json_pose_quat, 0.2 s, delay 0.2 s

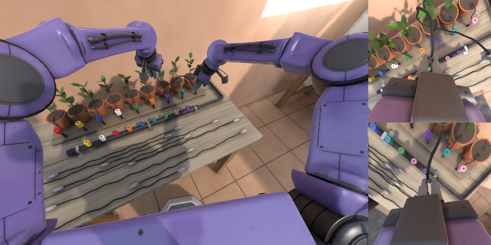R 641 -147 210, 24 32 -91, 91 -40 10, 12. L 669 46 285, 41 -3 -91, -38 -92 -14, 12. Base. Camera 121 -11 656, 57 -9 -82, -15 -99 0
{"right": {"position": [0.641, -0.147, 0.210], "rotation": [0.069, -0.813, -0.544, -0.194], "gripper": 0.012}, "left": {"position": [0.669, 0.046, 0.285], "rotation": [0.028, -0.956, 0.202, -0.210], "gripper": 0.012}, "base": [0.000, 0.000, 0.000]}

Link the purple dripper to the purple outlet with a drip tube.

{"right": {"position": [0.642, -0.125, 0.168], "rotation": [0.164, -0.820, -0.462, -0.294], "gripper": 0.000}, "left": {"position": [0.712, 0.010, 0.226], "rotation": [-0.030, -0.936, 0.100, -0.336], "gripper": 0.000}}
